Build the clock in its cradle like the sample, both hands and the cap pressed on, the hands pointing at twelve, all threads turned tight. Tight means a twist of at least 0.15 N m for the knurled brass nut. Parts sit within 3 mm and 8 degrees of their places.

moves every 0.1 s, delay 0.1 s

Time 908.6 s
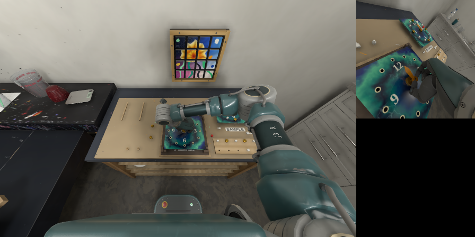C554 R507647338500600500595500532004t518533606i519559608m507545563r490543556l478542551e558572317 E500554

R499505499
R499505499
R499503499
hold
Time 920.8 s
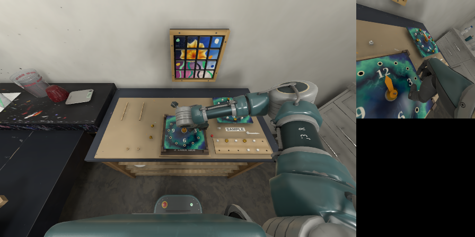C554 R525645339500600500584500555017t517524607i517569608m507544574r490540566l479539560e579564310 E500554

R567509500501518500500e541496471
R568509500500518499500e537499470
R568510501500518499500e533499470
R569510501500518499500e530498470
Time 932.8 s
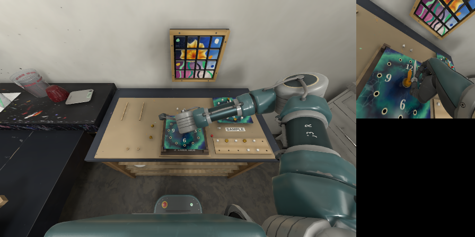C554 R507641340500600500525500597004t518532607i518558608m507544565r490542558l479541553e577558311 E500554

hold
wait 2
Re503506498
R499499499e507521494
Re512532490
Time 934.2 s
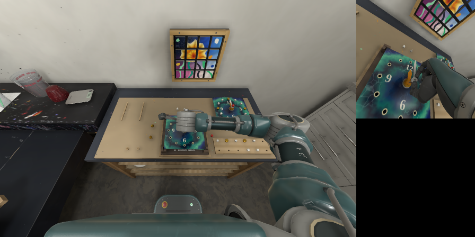C554 R507640340500600500525500597004t518533607i518559608m507544565r490542558l479541553e583591298 E500554

Re496532482
hold
hold
R499499500e500502498
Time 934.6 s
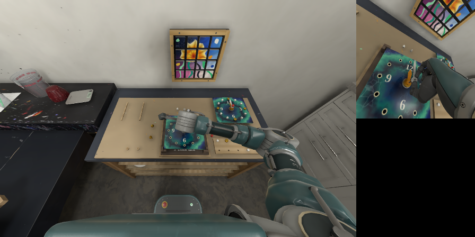C554 R507641340500600500525500597004t518533607i519559608m507545565r490542558l479541553e582600294 E500554

hold
hold
R499501498500502500500
R499503497500504500500
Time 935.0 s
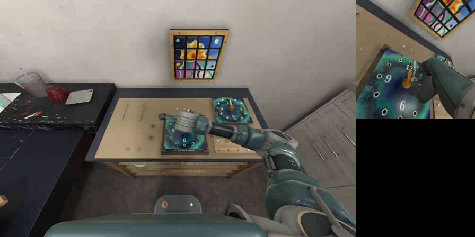C554 R507641340500600500525500597004t518533607i519559608m507545565r490542558l479541553e581601293 E500554

R498505498500504500500
R498505499
R499505499
R499504499
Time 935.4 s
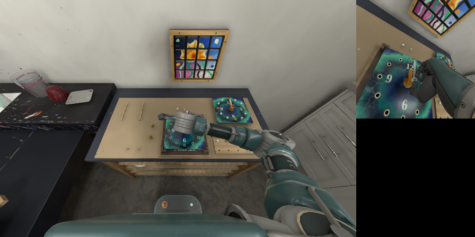C554 R507643339500600500529500596004t518533607i519559608m507545565r490542558l479541553e580602293 E500554

R500503499
R499503499t500503498i501495497
Ri501494497m500500499r500500499l500501499
R499503499t500504498i501493497
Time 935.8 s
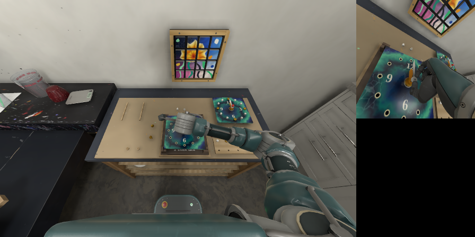C554 R507643340500600500529500596004t518533606i519559608m507545565r490542558l479541553e580602293 E500554

Rt500505498i501492497m500500498r500501498l500501499
Ri501491496
Rt500506497l500500499
hold
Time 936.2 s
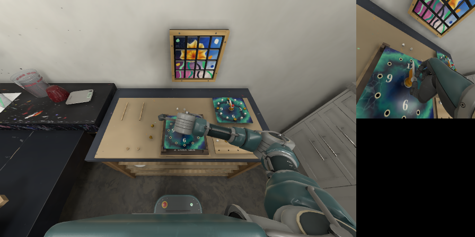C554 R507643340500600500529500596004t518533606i519559608m507545563r490543556l478542552e580602293 E500554

hold
R500502499
R500501500
hold
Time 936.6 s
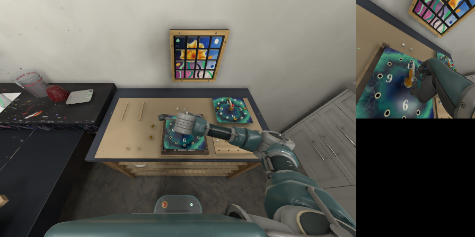C554 R507643340500600500529500596004t518533606i519559608m507545563r490543556l478542551e580602293 E500554

hold
R499501499
R498501499
hold
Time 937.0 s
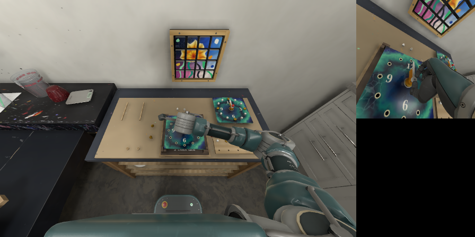C554 R507643340500600500529500596004t518533606i518559608m507545563r490543556l478542551e580602293 E500554

R498501498
R499501498
hold
R500501498
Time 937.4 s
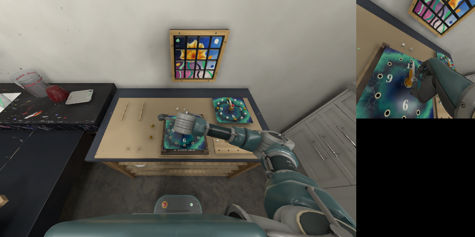C554 R507643340500600500529500596004t517533606i518559608m507545563r490543556l478542551e580602293 E500554

R501501499
hold
R500501500
hold
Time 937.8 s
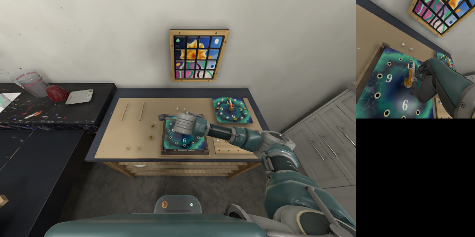C554 R507643340500600500529500596004t518533606i518559608m507545563r490543556l478542551e580602293 E500554

R499501500
hold
R499501499
hold
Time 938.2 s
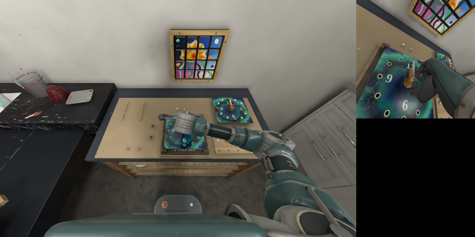C554 R507643340500600500529500596004t518533606i518559608m507545563r490543556l478542551e580602293 E500554

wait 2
R499498499
R499495499
R499495499t500505498
Rt500502499i501494497
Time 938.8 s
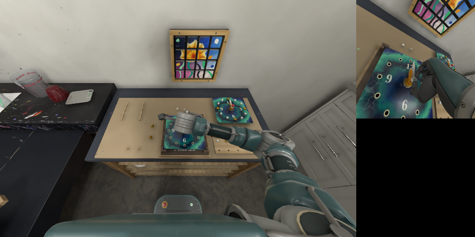C554 R507642340500600500529500596004t518533607i518559608m507545563r490543556l478542551e580602293 E500554

Rt500501499i501495497m500500501r500500501l501500501
Rt500502498
Rm500500502r500499501
hold
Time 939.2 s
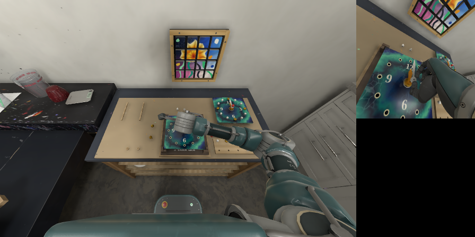C554 R507642339500600500529500596004t518532607i519558608m507545564r490542557l478542552e580602293 E500554

hold
R500500498500499500500
R501501497500497500500
R501503498
R500504499
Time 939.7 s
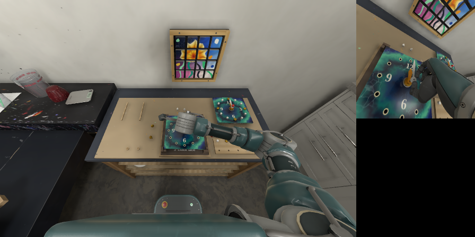C554 R507642339500600500527500596004t518532607i519558608m507545565r490542557l478542552e581602292 E500554

R499504499
Rr500500501l500499501
R499502499i500496498
hold
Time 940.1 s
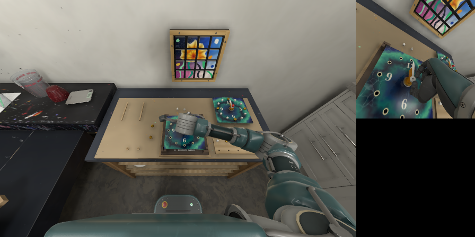C554 R507643339500600500527501596003t518533607i519558607m507545565r490542558l478541552e581602292 E500554

hold
Rt500503498i501495498r500500499
R500501500t500504498m500500499r500501498l500501499
Ri501494497
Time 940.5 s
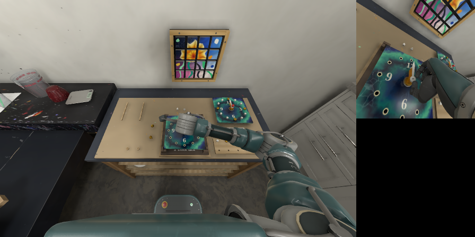C554 R507644339500600500527500596003t518533606i518558608m507545565r490542558l478541553e581602292 E500554

R499501500t500505497i501493496m500500498
R498501500t500506497l501500499
hold
R498501499
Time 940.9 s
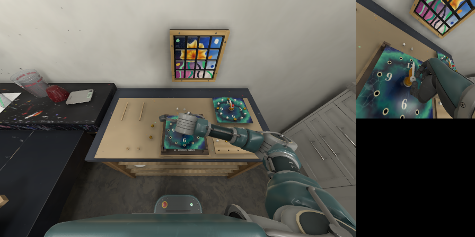C554 R507644339500600500527501596003t518533607i518558608m507545563r490543556l478542551e581602292 E500554

R498501498
hold
R499501498
hold
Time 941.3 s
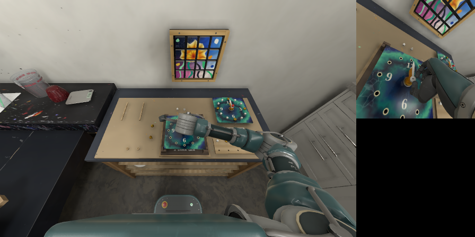C554 R507644339500600500527500596003t517533607i518558607m507545563r490543556l478542551e581602292 E500554

R500501499
hold
hold
R499500500
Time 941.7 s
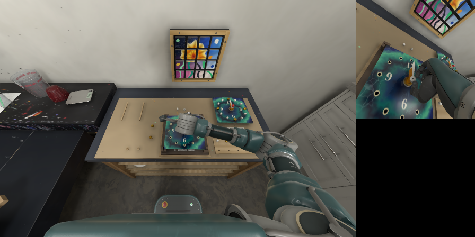C554 R508644339500600500527500596003t518533607i518558607m507545563r490543556l478542551e582602292 E500554

hold
hold
R498501499
hold
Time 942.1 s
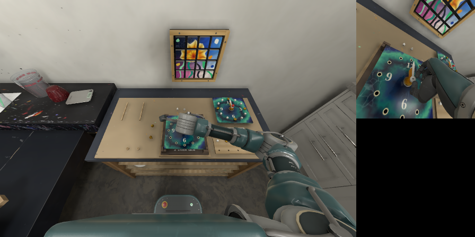C554 R507644339500600500526501596003t518533607i518558607m507545563r490543556l478542551e581602292 E500554

hold
hold
R499496499
R499493499
R499493499t500505497i501494497
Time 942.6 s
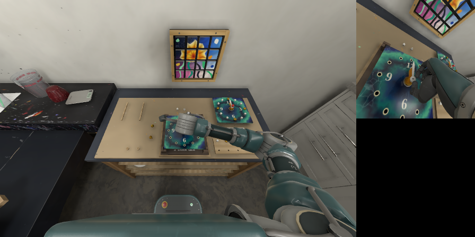C554 R507643339500600499527501596003t517533607i518558608m507545563r490543556l478542551e581602292 E500554

Rt500502498i501496498
Rm500500501
Ri501497498r500500501l500500501
Rm500500502
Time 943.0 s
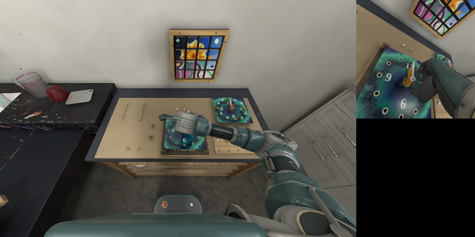C554 R507642339500600500527501596003t518533607i519558608m507545563r490543556l478542551e581602293 E500554

hold
hold
R500500499501499500500
R501501499501498500500
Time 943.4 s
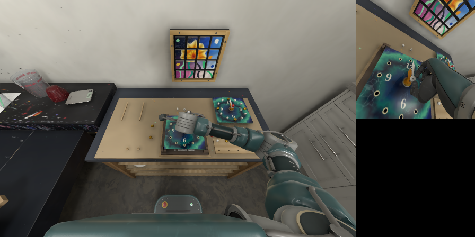C554 R507642339500600500526500596003t518533606i519558608m507545565r490543557l478542552e581602292 E500554

R501503499500498499500
R500504499e502498501
R499504499e501498501
R499503499t500502499i500496499r500499501l501499501
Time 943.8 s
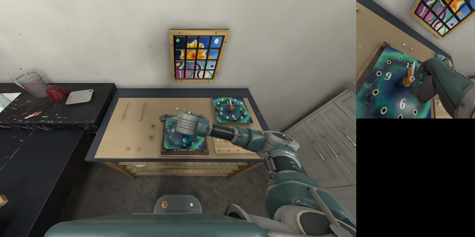C554 R508643339501600500524500597001t518534605i519556606m507545565r490543557l478542552e582601292 E500554

Rt500503499i500497500r500499500
Rt500501501i500500502m499499510r500498509l501498507
Rt500503502i500497502r500498508
Rt500503501i500497501l500499505
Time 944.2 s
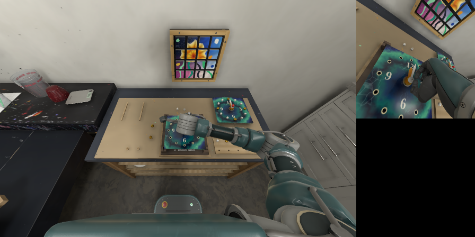C554 R508644339500600500524500597000t518536605i519554607m506543571r490541563l479539556e582601292 E500554

Rt500504501m500500502
R499501499t500504500
R499502499t500502500
R499504499t500502498i501497498m500500498r500500499l500500499
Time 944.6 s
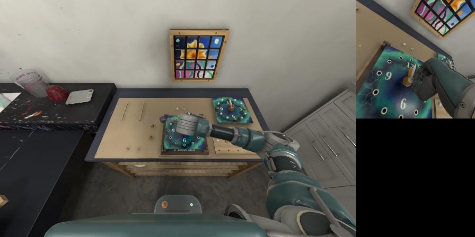C554 R508644339500600500524500597000t518540607i519552608m506543574r490540566l479539559e582601292 E500554

R499505499m500500497r500500497l500501498
R499506498i500496498m500500497l501500497
R499500499t501504498i501494497m500500497r500500497l501501498
Rm500500497r500500497l500500498
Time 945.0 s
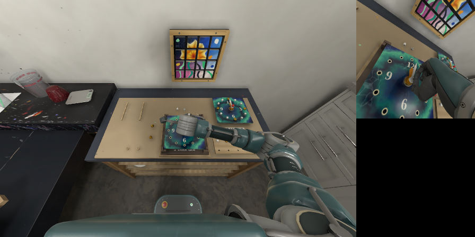C554 R508645339500600500524500597000t518540605i519552608m506543571r490540563l479539557e582602292 E500554

R499499499t501505498i502493496m500500497l500500498
Rm500500497r500501497l500500498
Rt501506497i500493495m500500497l501501498
Rt501507497m500500497r500501498l500501498
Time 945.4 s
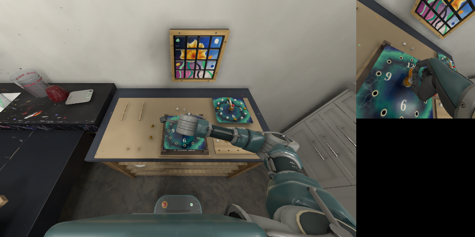C554 R508645339500600500525500597000t518541605i524550607m506543567r490541559l479540554e582602292 E500554

Rt500504498i496496498m500501498r499501498l500501498
R499497498
R500493498500499501500t501501500i497499499m500501499r500501499l500501499
R500491498t501500500m500500501r500501501l500500501
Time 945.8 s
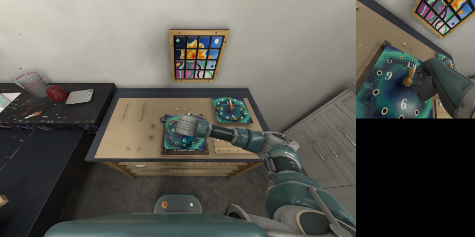C554 R508644339500600500524500597000t517541606i519551608m506544565r490542557l478541552e583601292 E500554

R500491498m500500502r500500502
Rl501499502
R498497499t500501499m500500502
Ri500499499r500500501
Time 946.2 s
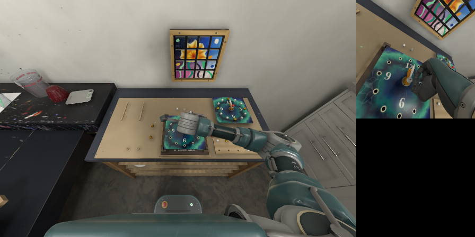C554 R508641338499600500524500597000t517540606i519551608m506544566r490542559l479541554e583601292 E500554

Rl500500501
hold
Ri501498499
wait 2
R499500499501507500500
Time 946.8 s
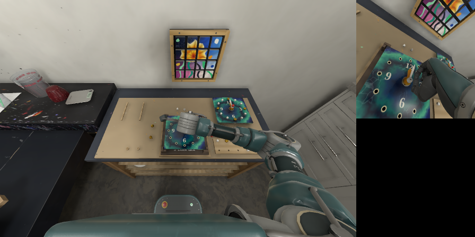C554 R508641338499600500524500597000t517540605i520551607m506544567r490542560l478540555e583601292 E500554

R498501499500514499500t501499500i500501500m500499502r500499502l501500501
R496501499500518499500t500496500i499506500m500499505r500498503l500500502
R496501500500519499500t500494501i499509501m500500506r500499505
R496501500500519500500i498507501l500500502
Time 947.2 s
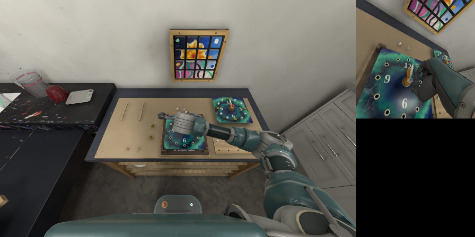C554 R507641338500600500542500591000t517537605i520555607m506543571r490540563l478540556e576605294 E500554

R496501499500519500500m500500502r500500502e481503508
R496502499500519500500t501500500r500500501l500500501e488482521
R497502499500519500500i500500499l500500501e492463532
R499502500500519499500t500501500e493461530
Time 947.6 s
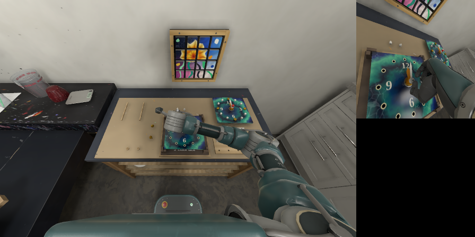C554 R506642338500600500562500579003t517534606i518560608m506544574r490540566l478540558e571604298 E500554

R500502499500517499500e491469522
R500501499500513500500l500499501e493480514
R500501499500509500500e495488508
Rl501499501
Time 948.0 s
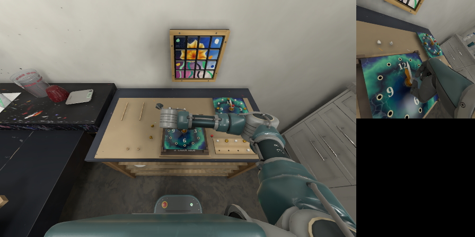C554 R506643339501600501578499562002t517534606i518560607m506543574r490540566l478540559e568591307 E500554

hold
hold
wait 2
R498502498i500499500e500497502
R498503498t501504498i501496498m500500499r500500499l500500499e499495503
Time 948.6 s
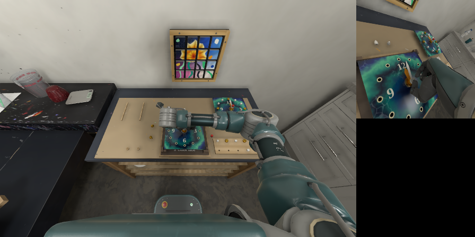C554 R506644339501600501581499559002t517535606i518560607m506543574r490540566l479539560e567590308 E500554

R498503498500500500500t500501500i500499500m499500500r499500500l500500499e499493504
Rt500504498i500497499m500500498r500500498l500500499e500493503
R499500499t500499501i500500501m500500501r500500501l500500501
Rt500502499i500497499m500500499r500500499l500500499
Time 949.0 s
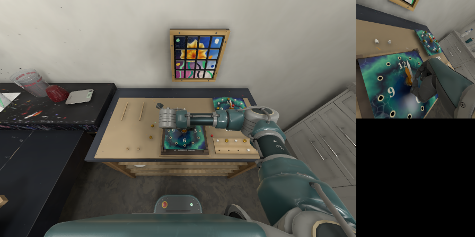C554 R506645338500600501581499559000t518538605i519557607m506543573r490540565l479539559e566587310 E500554

R499501499t500498501i500501501m500500501r500500501l500500501e500496502
R499502499e500494503
R499502499e499493503
R499502499e499493503
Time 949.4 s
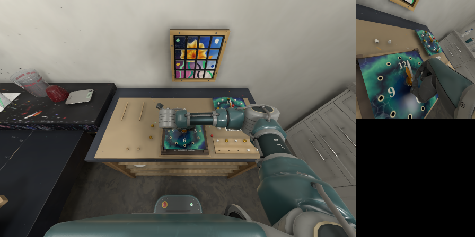C554 R506645338500600501581499559000t518536606i519558608m506543574r490540566l478539560e566585310 E500554

Re499492503
R499501499
Re500495502
hold
